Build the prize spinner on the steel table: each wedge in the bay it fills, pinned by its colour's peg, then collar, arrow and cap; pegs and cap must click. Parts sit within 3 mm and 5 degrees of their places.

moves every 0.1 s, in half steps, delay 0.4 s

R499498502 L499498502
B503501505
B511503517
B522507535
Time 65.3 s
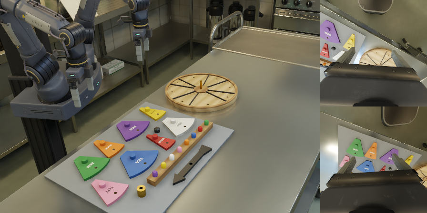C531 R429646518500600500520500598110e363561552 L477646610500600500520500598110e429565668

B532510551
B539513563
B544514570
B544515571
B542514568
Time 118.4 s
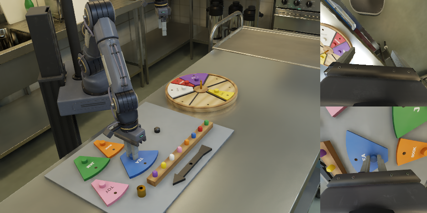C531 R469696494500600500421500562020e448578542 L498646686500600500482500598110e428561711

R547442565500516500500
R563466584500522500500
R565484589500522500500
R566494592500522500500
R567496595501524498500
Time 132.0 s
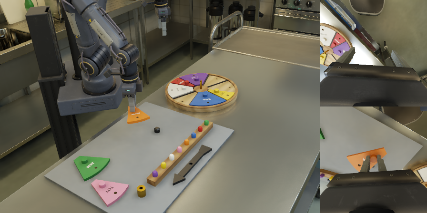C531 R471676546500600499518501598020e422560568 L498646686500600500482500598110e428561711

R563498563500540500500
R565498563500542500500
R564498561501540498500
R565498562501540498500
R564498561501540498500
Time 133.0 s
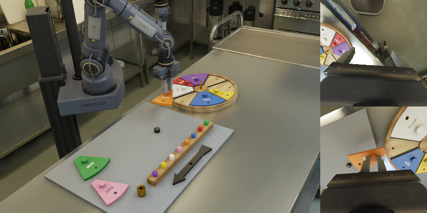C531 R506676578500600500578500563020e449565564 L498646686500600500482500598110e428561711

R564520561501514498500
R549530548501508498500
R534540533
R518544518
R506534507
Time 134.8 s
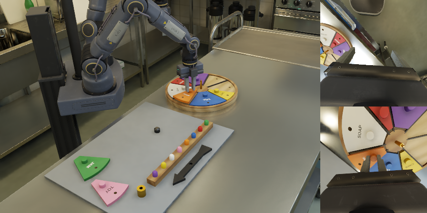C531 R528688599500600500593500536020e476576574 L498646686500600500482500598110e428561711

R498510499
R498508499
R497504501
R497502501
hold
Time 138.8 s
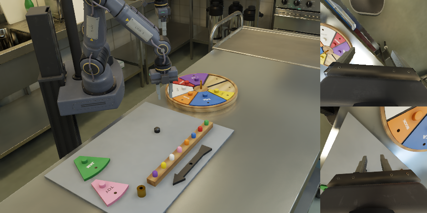C531 R495679564500600500599500516039e439563563 L498646686500600500482500598110e428561711

R418498416497516501500
R417498414499516502500
R418498414500516500500
R418498416500514500500
R418500416497514501500
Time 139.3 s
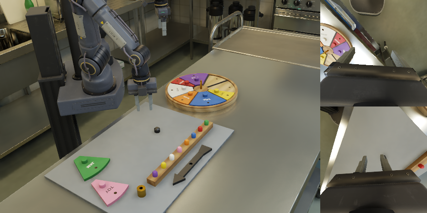C531 R475679543500600500600500504039e427561565 L498646686500600500482500598110e428561711

R418500414499514502500
R418500414499514502500
R418500416500514500500
R418502416498512499500
R419504419498508499500
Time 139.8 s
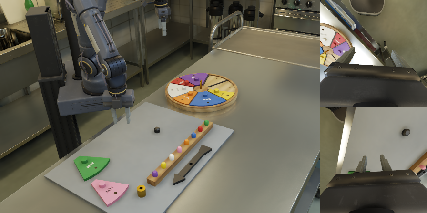C531 R454679521500600500599500490039e429561565 L498646686500600500482500598110e428561711

R427512426499506502500
R439520438499506502500
R454530455
R470534473
R484530487
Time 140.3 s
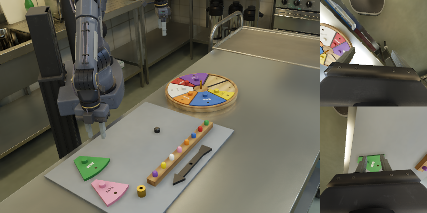C531 R434679499501600500598499480039e440567554 L498646686500600500482500598110e428561711

R493520495
hold
hold
hold
hold
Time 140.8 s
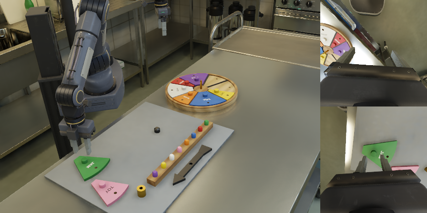C531 R425687490500600500597500478039e444575544 L498646686500600500482500598110e428561711

hold
hold
R498498504
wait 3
R499512502
R499524502
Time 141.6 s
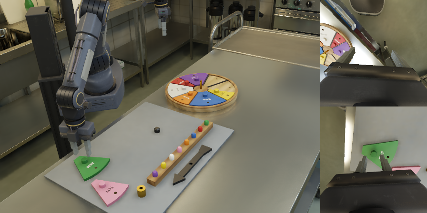C531 R426688490500600500597500478039e444575544 L498646686500600500482500598110e428561711

R499528502
R497524501
R497522501
R497520501
R499512502
R499504502
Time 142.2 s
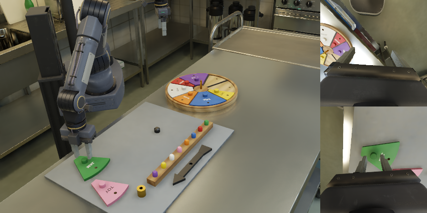C531 R426692490500600500597500478039e445577541 L498646686500600500482500598110e428561711

hold
R497498501500500500461
hold
hold
hold
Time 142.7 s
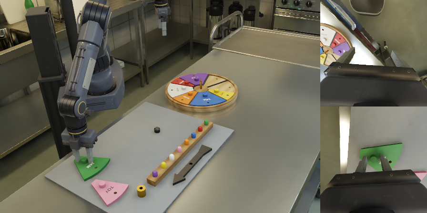C531 R426696490500600500597500478039e446579539 L498646686500600500482500598110e428561711

hold
hold
hold
hold
R499478502
R501454503
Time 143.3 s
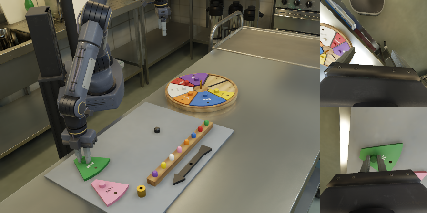C531 R426696490500600500597500478020e446579539 L498646686500600500482500598110e428561711

R503428508
R513418516
R535424536501496498500
R557444556500492500500
R572468571500488500500
R581484577500488500500
R585494578501488498500
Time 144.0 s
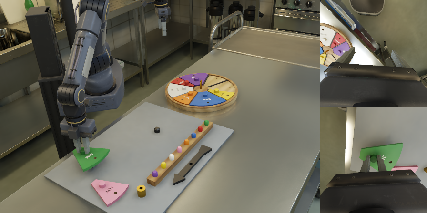C531 R428682492500600500598500478020e442569551 L498646686500600500482500598110e428561711

R583498577501486498500
R582498579501486498500
R584498580500486500500
R586498581500488500500
R583498577501488498500
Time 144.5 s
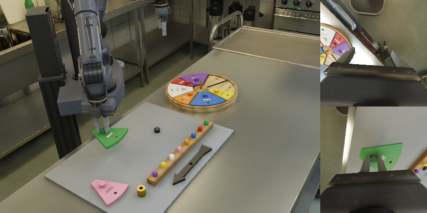C531 R447676510500600499599500488020e430561564 L498646686500600500482500598110e428561711

R582498579501488498500
R584498580501486498500
R584498580500486500500
R586498581502486501500
R584498580503488499500
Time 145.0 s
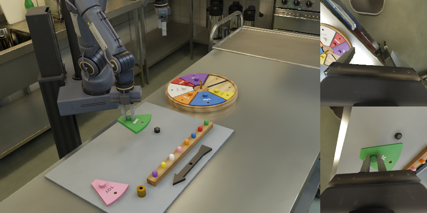C531 R469676530500600499600500500020e427561565 L498646686500600500482500598110e428561711

R581500577501488498500
R583498577501486498500
R584498580501486498500
R583498577501488498500e566516501
R583498577501488498500e569520505
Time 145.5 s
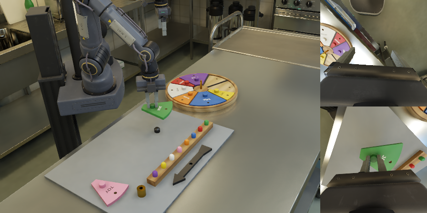C531 R491676551499600500599501511020e438563563 L498646686500600500482500598110e428561711

R581498577500486500500
R584498580500486500500
R584498580501486498500
R583498577501486498500
R584498580501486498500
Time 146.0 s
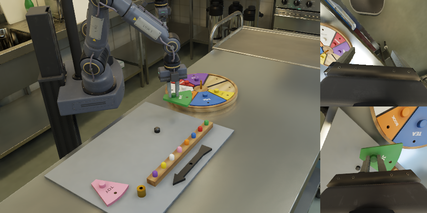C531 R513676571500600500597500523020e455567565 L498646686500600500482500598110e428561711

R581498577500488500500
R584498580501488498500
R583500577501488498500
R581504577501490498500
R576510573498492499500
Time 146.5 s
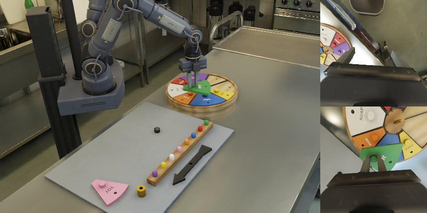C531 R535676591500600500594500535020e474575573 L498646686500600500482500598110e428561711

R567520564
R555530551
R533540531
R517544516
R506536507
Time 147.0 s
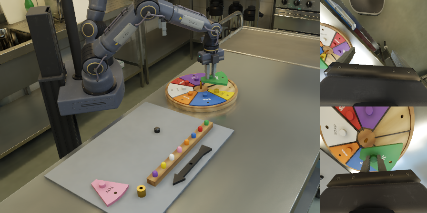C531 R556677611499600499590501543020e490588587 L498646686500600500482500598110e428561711

R500522500
R498508499
hold
hold
hold
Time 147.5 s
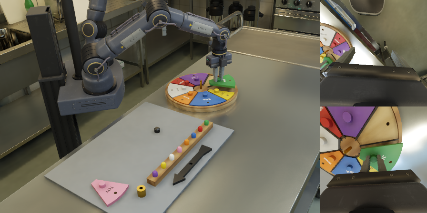C531 R562687617500600499590501543020e496595591 L498646686500600500482500598110e428561711

hold
hold
R496498498
hold
hold
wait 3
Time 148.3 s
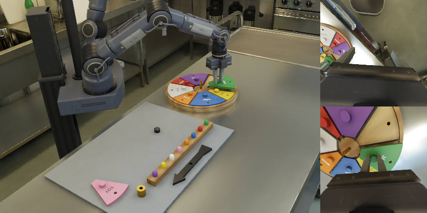C531 R562688616500600499590500543020e496595591 L498646686500600500482500598110e428561711

hold
R498504499503496499500
R498510499503494499500e506512490
R498514499500496500500
R498512499
R498508499
R498508499
R497510501
R497510501
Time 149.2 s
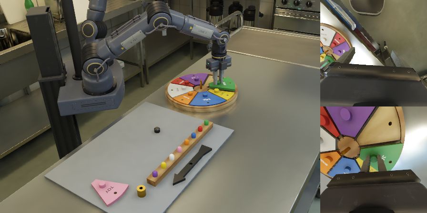C531 R562690616500600500589500545020e497597590 L498646686500600500482500598110e428561711

hold
R498500499
hold
hold
R498500499500500500516
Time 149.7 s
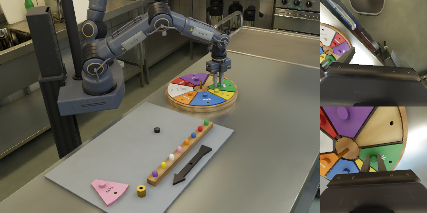C531 R562693616500600500589500545020e498598590 L498646686500600500482500598110e428561711

hold
hold
hold
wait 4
R498476499
R497456497
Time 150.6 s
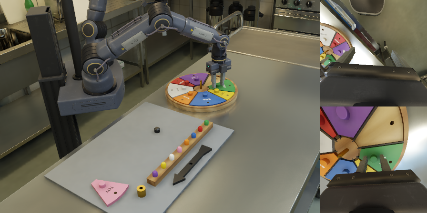C531 R562693616500600500589500545036e498598590 L498646686500600500482500598110e428561711

R487438484
R471436464500502500500
R452448439500506500500
R438468420500508500500
R431486411500510500500
R429492406500512500500
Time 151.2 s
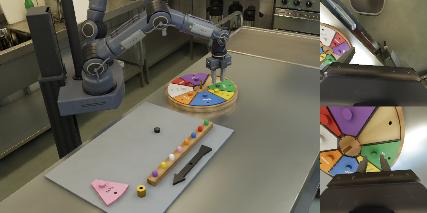C531 R561684614500600500589500545036e493591587 L498646686500600500482500598110e428561711

R427498405500512500500
R430498408500510500500
R430498408499510502500
R429498404499512502500
R432498409500512500500e446480458
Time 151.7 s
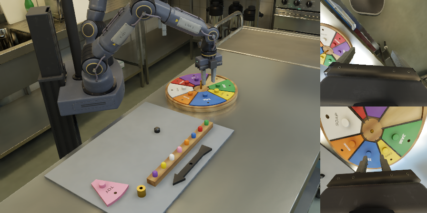C531 R545678593501600500593499538036e478578573 L498646686500600500482500598110e428561711

R429498406500512500500
R428498407500512500500
R428498407499512502500
R430498408500512500500
R430498406500510500500
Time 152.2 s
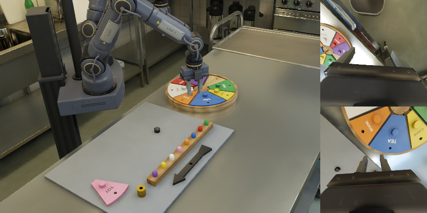C531 R528679569501600500596499528036e463572563 L498646686500600500482500598110e428561711

R429500406500510500500
R428500407499512502500
R429498410499512502500
R430498408500512500500
R430498406498512499500
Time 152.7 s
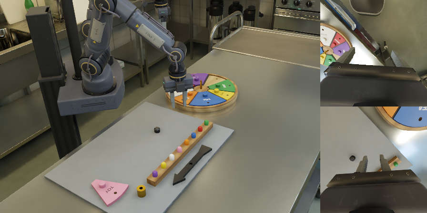C531 R510678545501600500598499519036e451568558 L498646686500600500482500598110e428561711

R430498408498512499500
R430498408500510500500
R428498407500510500500
R429498410499512502500
R431498411499512502500
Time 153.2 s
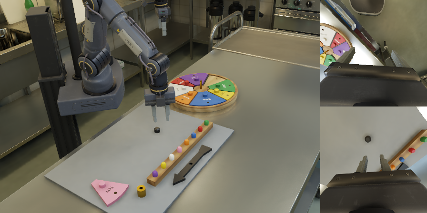C531 R492679521500600500600500508036e445568556 L498646686500600500482500598110e428561711

R430498408500512500500
R429498406498512499500
R428498407498512499500
R428500407498510499500
R429502410500506500500
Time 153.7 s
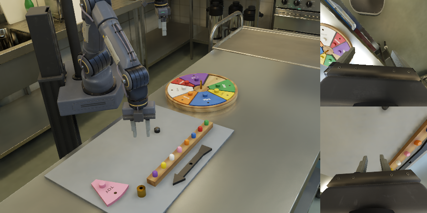C531 R475679497500600501600500498036e445571549 L498646686500600500482500598110e428561711

R429504410500504500500
R436512419500504500500
R448520433498504499500
R460530451497504501500e487540458
R472534467
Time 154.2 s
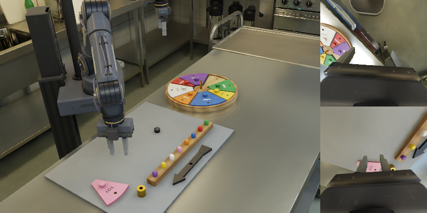C531 R457679473500600501600500490036e445581537 L498646686500600500482500598110e428561711

R486528486
R495518496
R499508502
hold
hold
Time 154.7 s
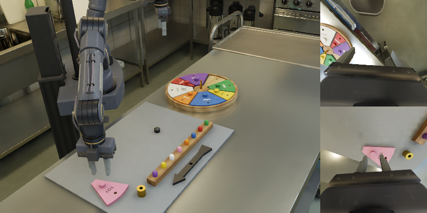C531 R447686459500600500599500488036e443590528 L498646686500600500482500598110e428561711

hold
hold
hold
R498498504
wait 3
R497510501
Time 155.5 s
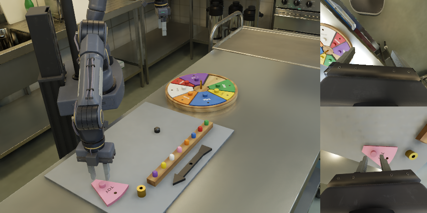C531 R447688459500600500599500488036e443590527 L498646686500600500482500598110e428561711

R497522501
R499528502
R499524502
R499522502
R497520501
R497512501
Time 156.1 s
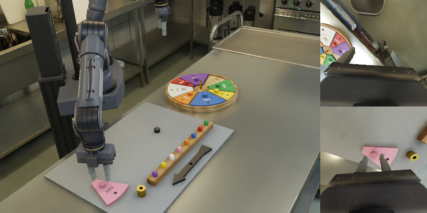C531 R447691459500600500599500488036e444592526 L498646686500600500482500598110e428561711

hold
hold
R499498502501500498464
hold
R497498501500500500500
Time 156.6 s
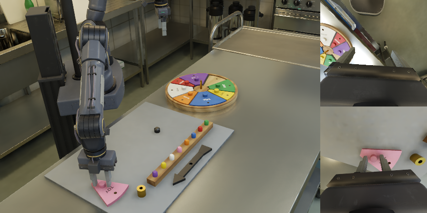C531 R447696459500600500599500488036e444594525 L498646686500600500482500598110e428561711

hold
hold
hold
hold
hold
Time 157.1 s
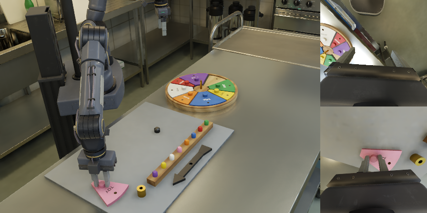C531 R447696459500600500599500488021e444594525 L498646686500600500482500598110e428561711

R499476502
R499454502
R502426510
R509414521500498500500
R527422546500492500500
R544444572500486500500
R556468590500478500500
